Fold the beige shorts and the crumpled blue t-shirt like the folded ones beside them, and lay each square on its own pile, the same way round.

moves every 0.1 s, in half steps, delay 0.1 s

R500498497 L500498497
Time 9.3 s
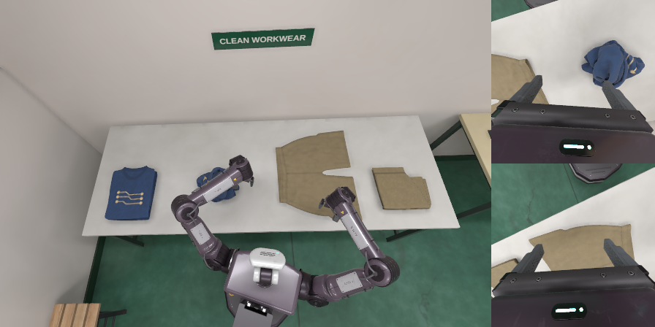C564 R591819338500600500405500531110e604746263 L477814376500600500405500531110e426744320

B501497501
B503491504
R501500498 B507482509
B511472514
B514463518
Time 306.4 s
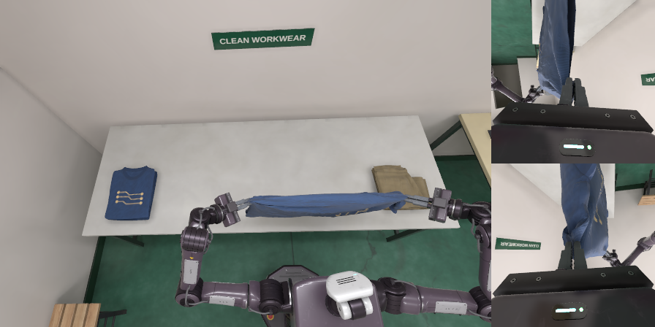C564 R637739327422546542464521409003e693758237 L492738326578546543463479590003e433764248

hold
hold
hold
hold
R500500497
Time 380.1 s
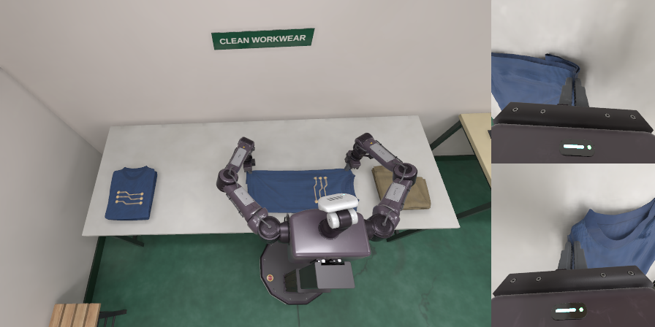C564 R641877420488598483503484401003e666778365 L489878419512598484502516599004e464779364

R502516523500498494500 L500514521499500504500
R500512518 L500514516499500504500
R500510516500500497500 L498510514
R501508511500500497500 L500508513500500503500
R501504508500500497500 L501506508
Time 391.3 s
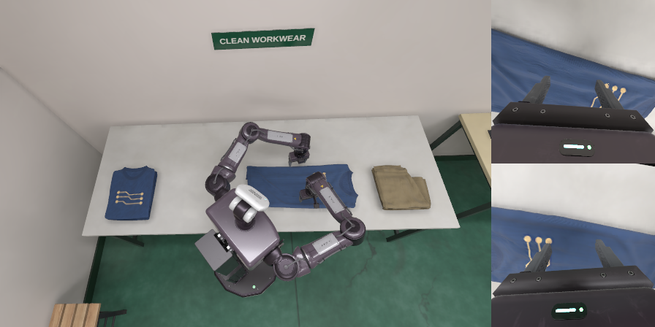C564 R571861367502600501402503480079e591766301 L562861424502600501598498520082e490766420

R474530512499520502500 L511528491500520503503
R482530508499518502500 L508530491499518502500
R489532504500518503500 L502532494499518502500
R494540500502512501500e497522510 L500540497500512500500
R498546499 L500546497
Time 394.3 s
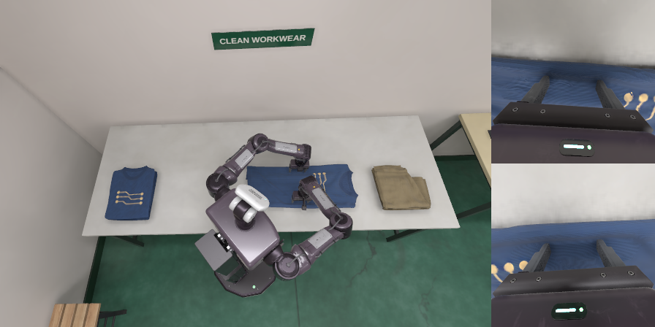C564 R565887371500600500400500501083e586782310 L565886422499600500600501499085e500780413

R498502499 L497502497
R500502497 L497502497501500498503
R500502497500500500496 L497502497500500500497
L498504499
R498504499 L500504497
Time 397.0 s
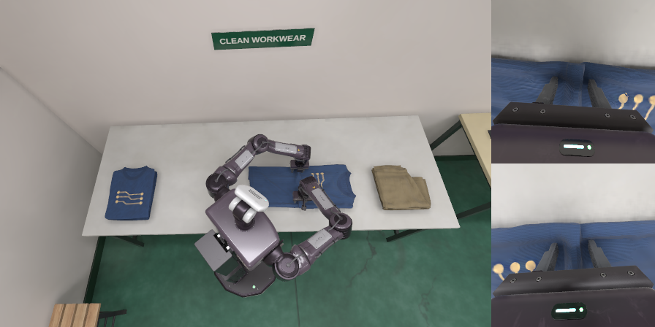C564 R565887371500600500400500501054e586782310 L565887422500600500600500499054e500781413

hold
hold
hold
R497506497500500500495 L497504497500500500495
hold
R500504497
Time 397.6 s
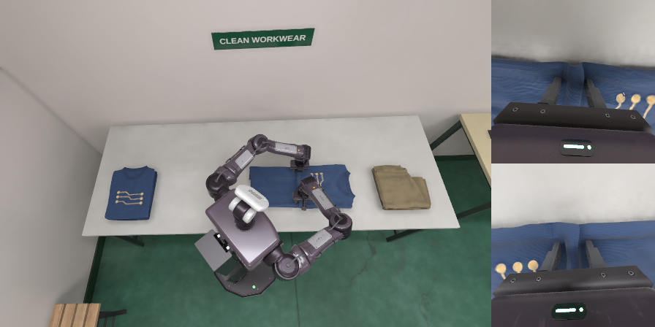C564 R565887371500600500400500501043e586782310 L565887422500600500600500499043e500781413

R500504497
R500504497500500500494 L497504497500500500494
hold
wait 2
R498504496499500502495 L498504499500500500495
hold
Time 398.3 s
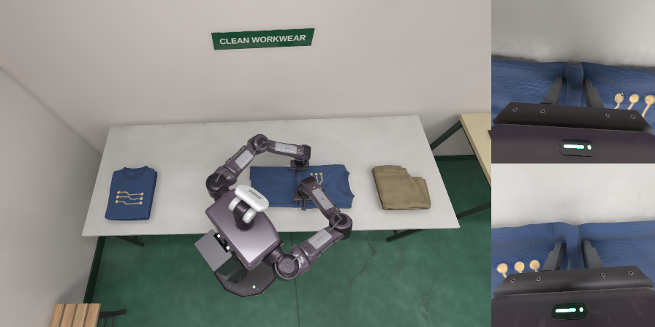C564 R565887371500600501400500501038e586782309 L565887422500600501600500499038e500781413

hold
hold
R500506497498500499495 L497504497500500500495
hold
R500504497500500500500
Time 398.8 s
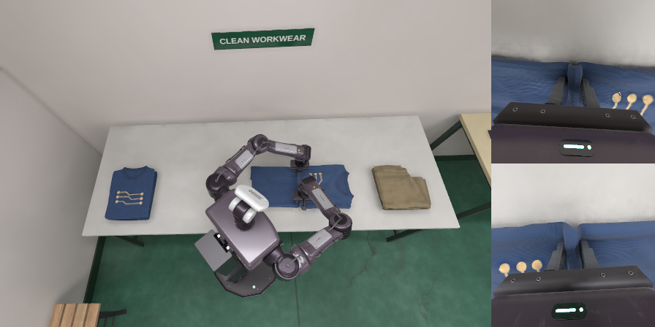C564 R565887371500600500400500501028e586783310 L565887422500600501600500499029e500781413

hold
R500504497500500500494 L497506497500500500494
hold
L496504499
hold
R498504496500500500490 L498504499500500500490
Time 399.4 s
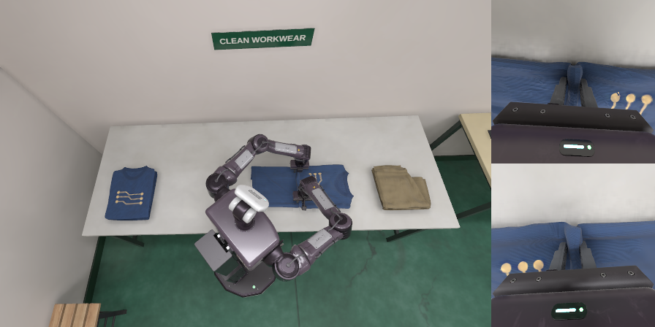C564 R565887371500600500400500501023e586782310 L565887422500600501600500499023e500781413

R498504496500500500490 L498504499500500500490
R500506497500500500493 L497506497500500500492
R500504497500500500493 L497506497500500500492
R500504497500500500493 L497504497499500502495
R500506497500500500495 L497506497499500502495
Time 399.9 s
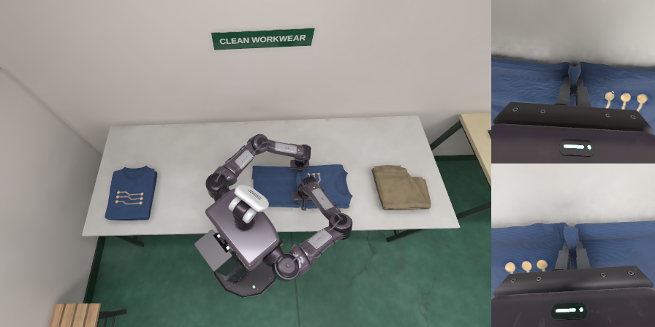C564 R565887371500600500400500501010e586782309 L565887422500600500600500499008e500781413

R500506497499500502495
R498504496499500502495 L496504499
hold
hold
L497506497
R498504496
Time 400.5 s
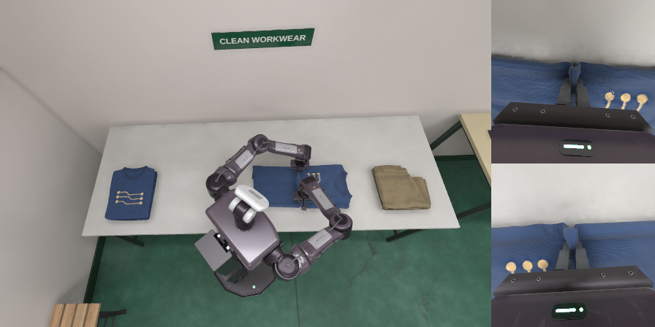C564 R565887371500600500400500501008e586782309 L565887422500600500600500499008e500781413

hold
R500504497 L496504499
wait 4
R498500496 L497500497
R498494496501500498500 L497494497
R498486496 L498486499500498497500
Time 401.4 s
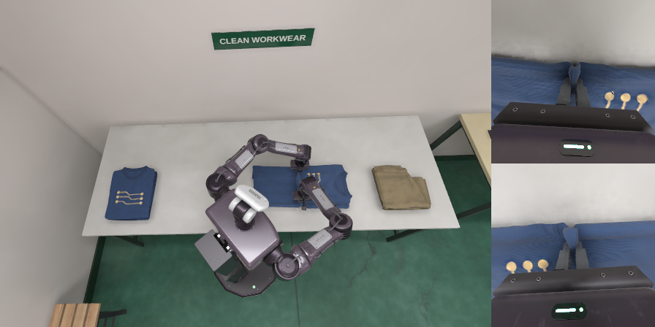C564 R565886371500600500400500501008e586782309 L565887422500600500600500499008e500781413

R498482496 L498478499
R497476497500500497500 L498474499498500499500
R497470497 L498470499498500499500
R497466497501500498500 L497466497498500496500
R500464497503500497500 L498462499
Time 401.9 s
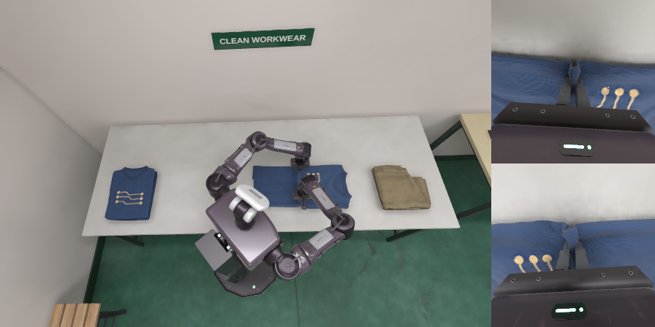C564 R565881371502600501400502501007e587779308 L565881422501600499600499499007e498777415

R498460499 L498458499497498497500
R497454497503500497500 L498454496497498497500
R498450496501500496500 L498452499498500496500
R497448497501500496500e501466498 L498448499498500496500
R498446499503500497500e497456500 L496444499497500497500
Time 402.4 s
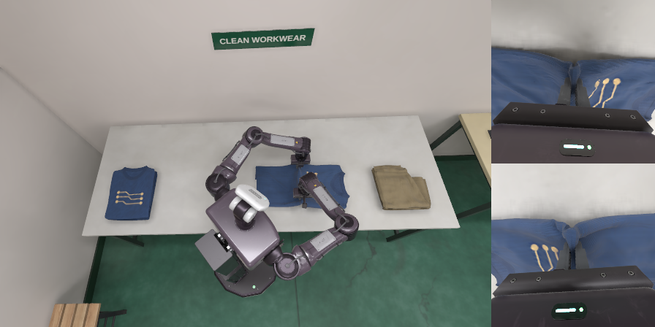C564 R565869371505600503400505501007e589773306 L565870422505600497600495500007e493771418

R500446497503500497500e494448500 L497444497497500497500
R498446496501500496500e493442496 L497446497498500496500
R498444499502500494500e490440497 L500444497497500495500
R498446496e487444497 L497446497
R500444497503500497500e487446494 L498444499498498496500
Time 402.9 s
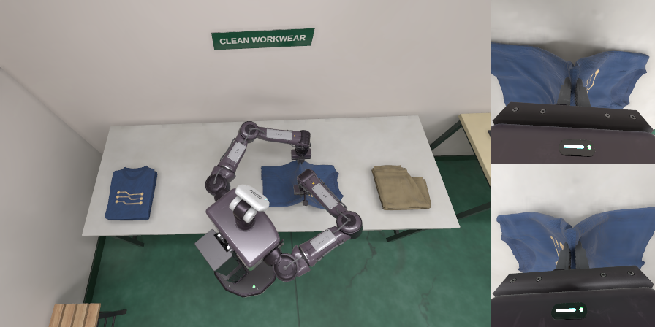C564 R564854371508600505400508501007e587758305 L565855422508600495600492500007e487764421

R501444498502500494500e488454492 L500444497498498493500
R500444497504498493500e484452494 L497444497497498492500
R500442497502498491500e478446495 L497440497497496492500
R501438498502498489500e478452495 L497436497496496489500
R503436497503498487500e478456492 L495436496498496487500
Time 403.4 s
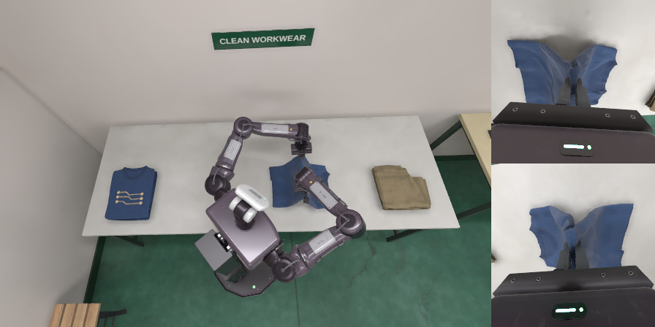C564 R565839371514599508401514501007e583743302 L565839422514599492599486502007e481757422

R503436497505500488500e469446490 L494436498498496487500
R503436497503500487500e468448488 L494434498498496487500e472466499
R501436496502498489500e465450488 L495436496496496489500e471462496
R501440496502498489500e464450487 L495438496496496489500
R503444497503498487500e468460488 L495442496498496487500
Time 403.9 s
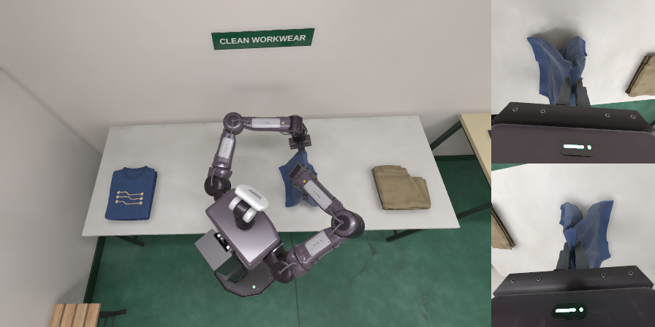C564 R565821371525596511403525500007e575728299 L563821422526596491597475506007e471750424

R501448498505498488500 L497448497498496487500
R501454498503498490500 L498454499498494487500
R504462498502496489500e493492496 L500462497499492489500
R504468498505494488500e495494496 L500468497499490489500
R507472498503490490500e496490489 L503472497501486490500
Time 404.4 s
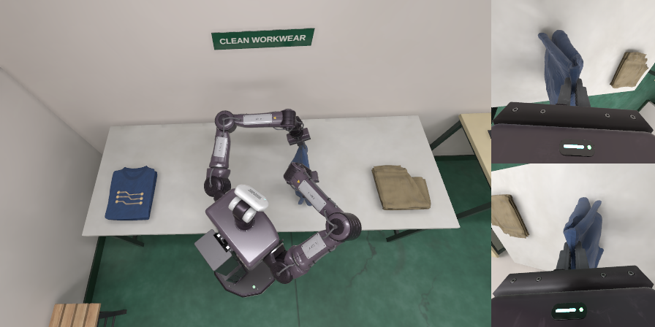C564 R566808371535592515407536498007e569721295 L563808422537592490593464512007e462748425

R510474498502484491500e499490483 L504474495502484491500
R514476499504482493500e503494479 L504476495504482493500
R518478500504482493500 L504476493504480493500
R524478500504484493500 L505478491504480493500
R527478499504484493500 L505478491502480491500
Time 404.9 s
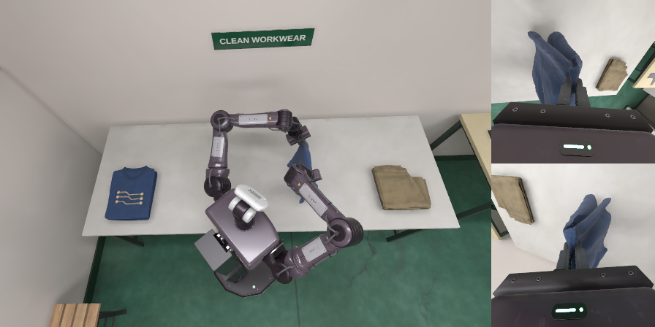C564 R569801372540589523411543487007e569718290 L564801422545589499586457525007e458747425

R530480499502482491500 L505478491502480491500
R534482500503482490500 L503480490504480493500
R540482500505484491500 L505482488504480493500
R543482500504484493500 L507484485504482493500
R543484500504482493500 L507484482504482493500
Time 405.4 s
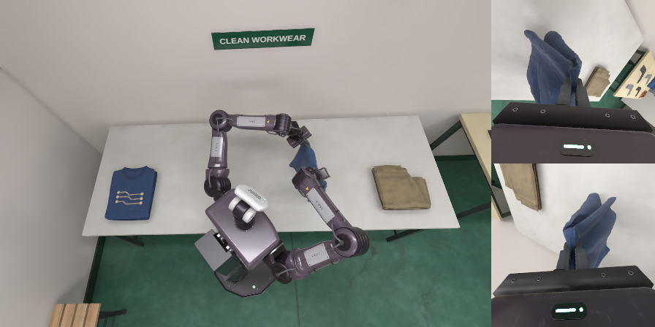C564 R579796372542585532418551474007e572718282 L565796420551586511577450540007e458746424

R544486501504482493500e515506471 L507486485502480491500
R543488500504484493500 L507488485502482491500
R540490500504486493500 L506488487504484493500
R537492500502488494500 L505490488502486494500
R537492500502488494500 L505492488502488494500
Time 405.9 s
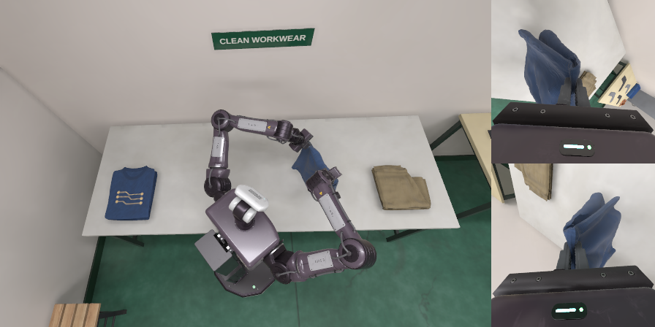C564 R591793373542581541426557464007e576720273 L568793417554581522565443550007e460744423

R531496500502490494500 L505496488502488494500
R527496499501492496500 L505496488501488496500
R524496500501492496500 L503496490501490496500
R520496499503492497500 L501496493501492496500
R514498499503494497500 L500498494501494498500e508486491
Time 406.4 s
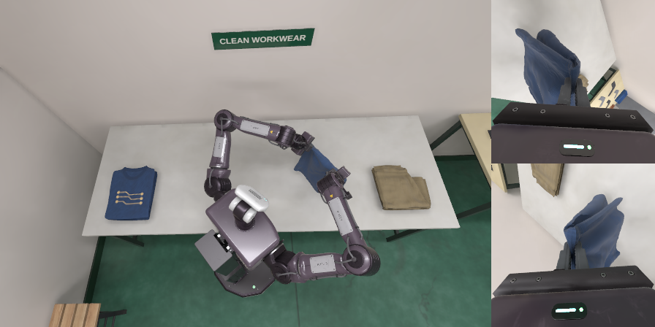C564 R600792374541579546432560458007e579723269 L569792414555579529557440556007e464742422

R511498499 L501498496501496498500e506484490
R504498498500498497500 Le504492495
hold
hold
R498498499
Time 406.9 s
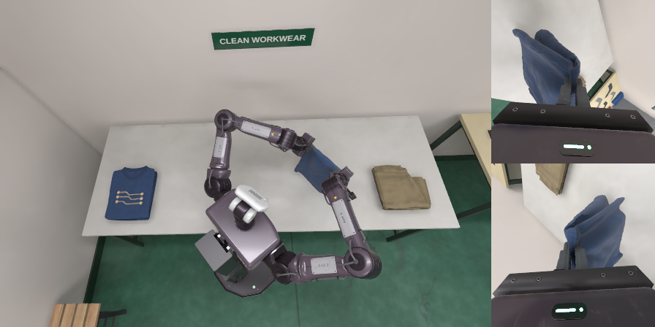C564 R603791374541578548435562456007e580724267 L570792414554578531555439557007e465739421

hold
hold
hold
hold
hold
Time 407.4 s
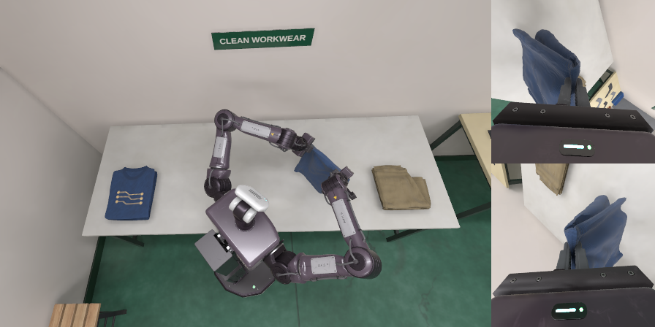C564 R603792374541578548435562456007e580724267 L570792414554578531555439557007e464739421

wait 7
B498502503
B494506507
R493496499500500500500 B490512513
B486517519
B481522524
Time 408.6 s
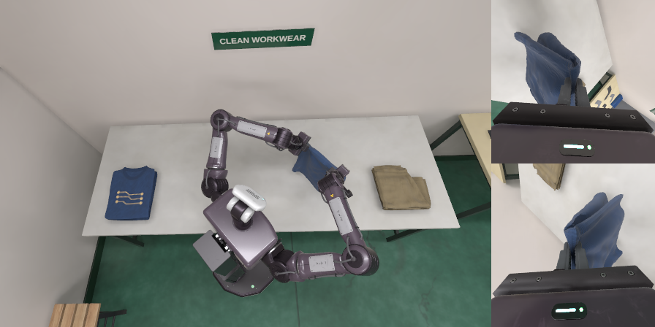C564 R597792378539578549435561455007e577724270 L563792417553578533553439558007e458739421

R493498502 B477526529
R496498499 B474530534
B470534538
B466538542
B463541546
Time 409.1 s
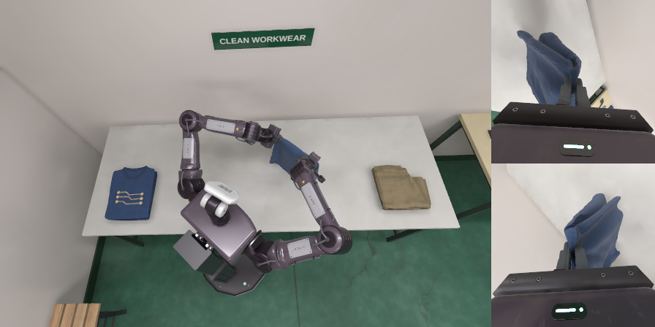C564 R564792396533578554442561447007e560724285 L525792430549578539545439565007e424739421

B461543550
B458545553
B456548555
B454550557
B453550558
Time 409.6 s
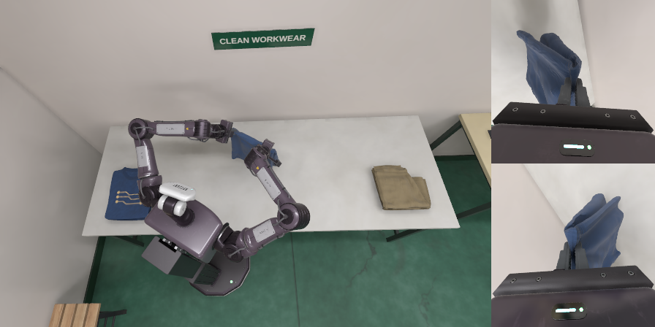C564 R508792415521578559454561436007e528724305 L463792441540578548531439573007e368739412

B452551560
B452552560
B452552559
B453551559
L502498494500498500500 B454550558
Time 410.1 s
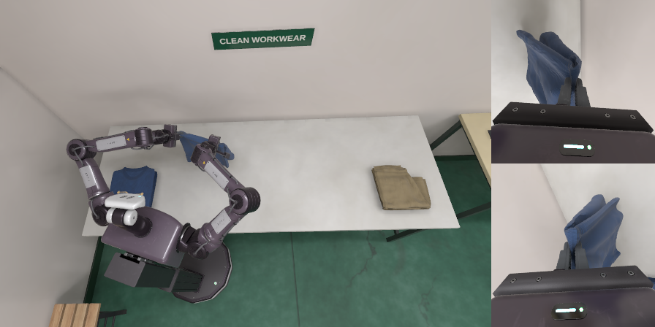C564 R441791423507578562470561427007e486724320 L391792437528578556513439578007e306739387

B455548556
B457546554
B460544551
B462542547
B465539544
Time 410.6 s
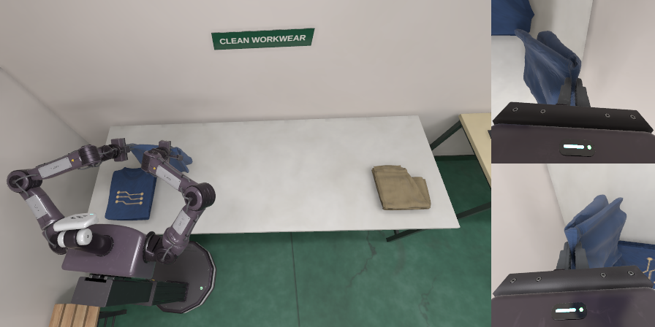C564 R380791416494578563486562422007e446724326 L329791419515578561496439579007e256739352

B468536541
B472532536
B476528531
L506498500 B480523527
B483519521
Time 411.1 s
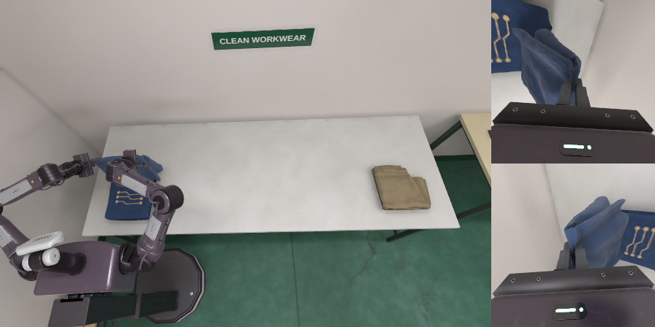C564 R340791404485578561497562421007e416724324 L289791400506578563485439578007e225739321

B487514516
B492509510
B497504505
hold
hold
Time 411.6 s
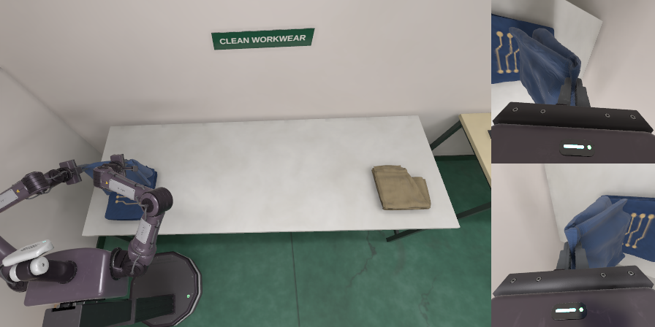C564 R329791399482578561501562421007e406725322 L278791393503578563482439577007e215739309

hold
R500496494500498500500
hold
hold
hold
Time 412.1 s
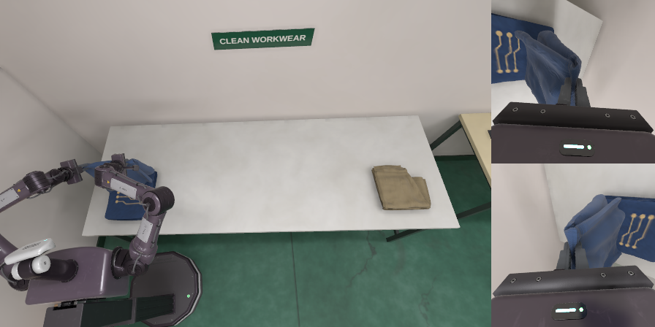C564 R329791399482578560501561421007e407725322 L278791393503578563482439577007e215739309

hold
hold
hold
hold
hold
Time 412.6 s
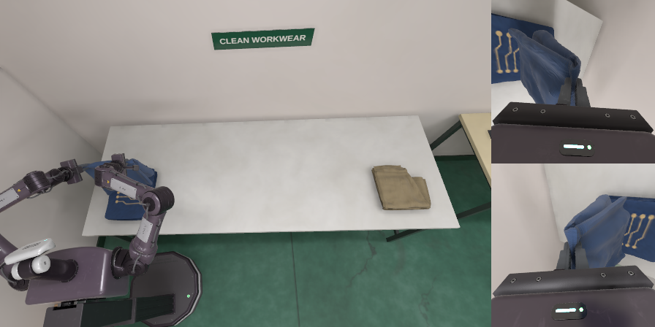C564 R330792400482578560501561421007e407725322 L278792394503578563482439577007e215739309

hold
hold
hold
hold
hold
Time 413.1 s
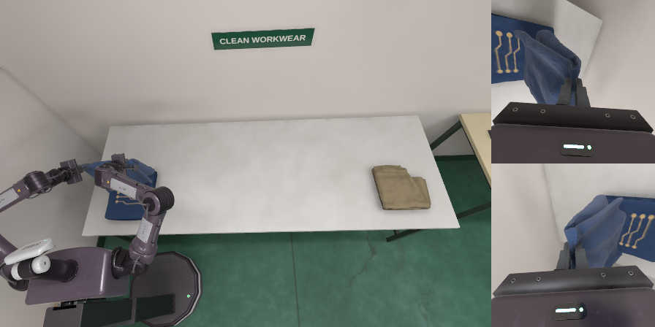C564 R329791400482578560501561421007e407725322 L278792393503578563482439577007e215739309

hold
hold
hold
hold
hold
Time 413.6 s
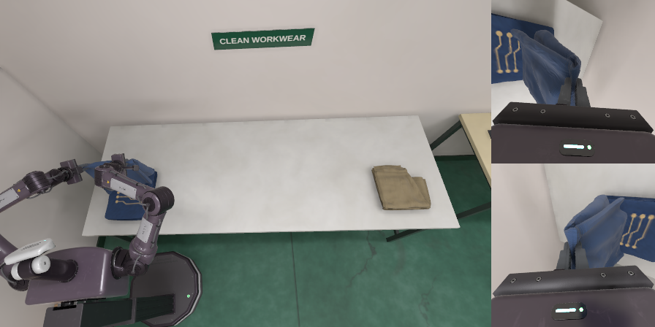C564 R329791400482578560501561421007e407725322 L278792393503578563482439577007e215739309

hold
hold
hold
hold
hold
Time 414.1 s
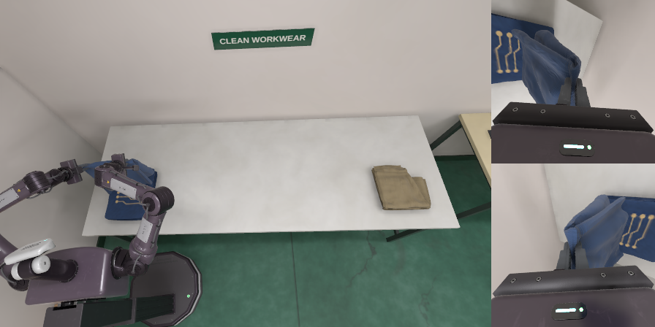C564 R329791400482578560501561421007e407725322 L278792393503578563482439577007e215739309

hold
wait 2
R500498500 L499498502
R497498503 L498498506
R496498507503500500500 L497498510503500500500
R495498509 L494498513
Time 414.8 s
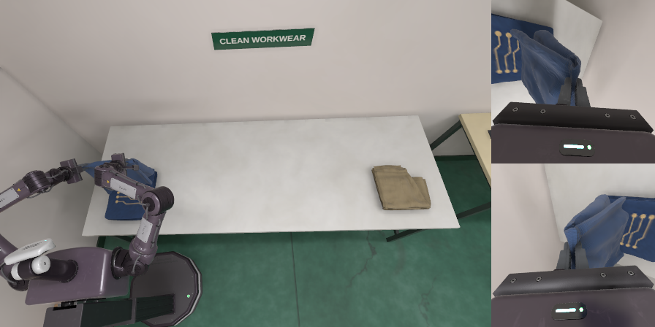C564 R329791400482578560501561421007e406725323 L278791394503578563482439577007e215739309

R494498510 L493498515502502501500
R494498513501500498500 L494498516502502501500
R494498516503502500500 L494498519503500500500
R494498516503502500500 L493498523503502500500
R493498518503500500500 L492498525504502501500
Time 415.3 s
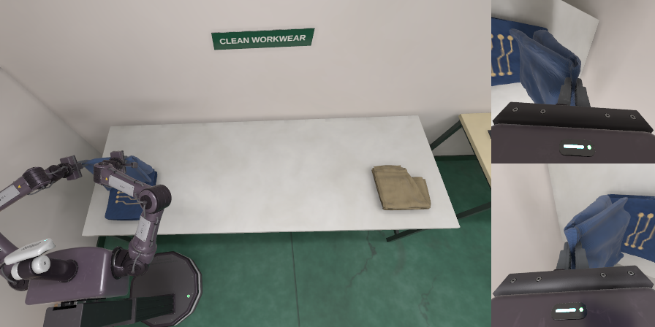C564 R327791404483577562500563422007e403725325 L276792400503577564483437576007e215740310

R493498520504500498500 L493498526
R493498523506502500500 L494498529504502501500
R492498525506502500500 L491498532506502500500
R491498529 L490496533506502500500
R490498531504502498500e471502515 L490498536504502501500
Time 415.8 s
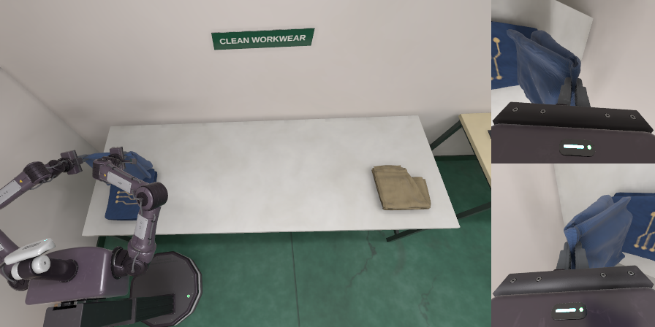C564 R325791411484575565500566424007e399726328 L274792408504575566486435574007e216742312

R491498532506502500500e471502512 L491500538504504501500
R493500533506502500500 L493498539504504501500e515502513
R496500536506502500500 L493496542507502501500
R496498539506502500500 L495496546507502501500
R496498539506502500500 L498500546506504502500
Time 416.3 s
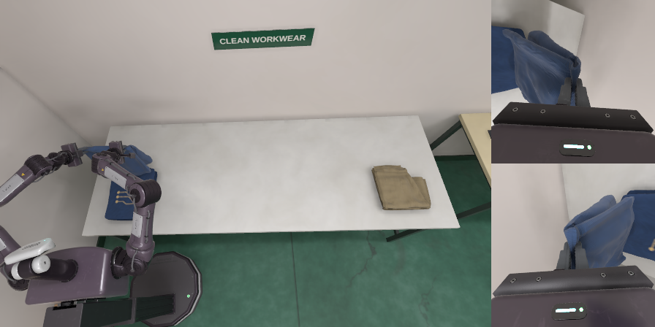C564 R323792422486572568498568427007e392727331 L271792420505572569489432572007e219743315

R497500540507502498500 L498500546506504502500
R498502543507500498500 L499502544507502501500
R501504545506498500500e487532528 L501502545507502501500
R502508549506498500500 L501508551507500501500
R504516554506498500500 L501514554
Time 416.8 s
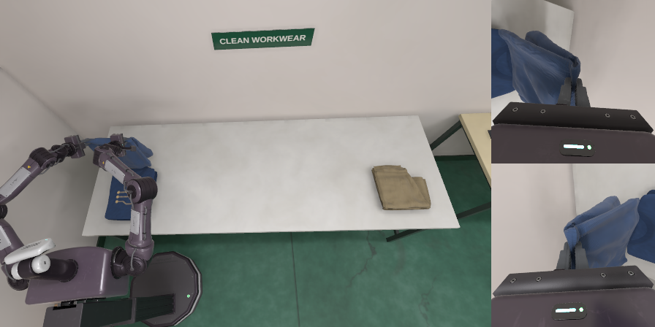C564 R321793434487569571499572431007e387732336 L270793434507569572492428569007e224746321

R501522551506496500500 L501522551504500501500
R499522547507496501500e484546528 L501522548507500501500
R501522535508498499500e488542524 L500522534507498501500
R503522521506498500500e488530516 L499522520507498501500
R501518498504496498500 L501518498
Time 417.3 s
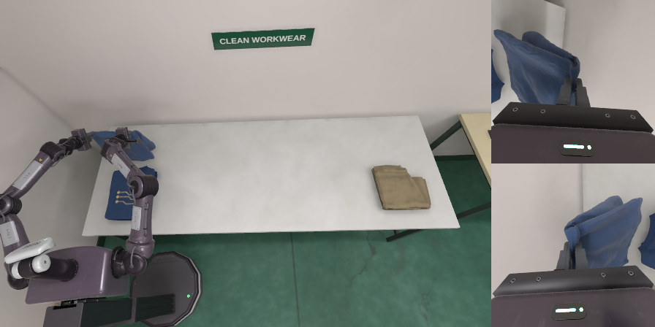C564 R322799449486565575500575434007e383741342 L270799448506566575492425566007e233751328

R501518477 L501518477503500503500
R501518456501498498500 L501516456e478498489
R500518445501498498500 L500518445502500501500
R501518443501498498500 L501518443
R502518446501496498500 L502518446
